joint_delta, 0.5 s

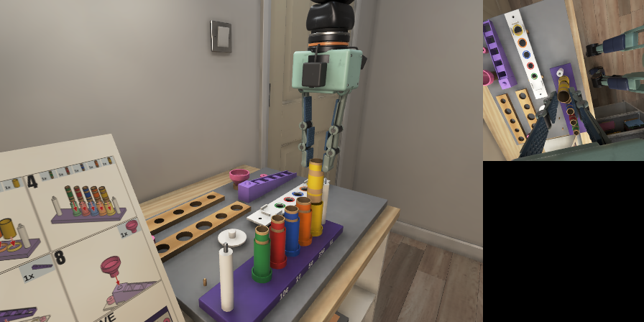R joints -14 9 -21 121 4 50 -99, 408 -34 192, 1 -1 -100, -100 -1 -1, 28. Torso joints 341. Base. Camera 193 414 345, 64 -70 -32, -74 -67 -1

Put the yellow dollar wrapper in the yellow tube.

R516555511526530427473499 B500500500
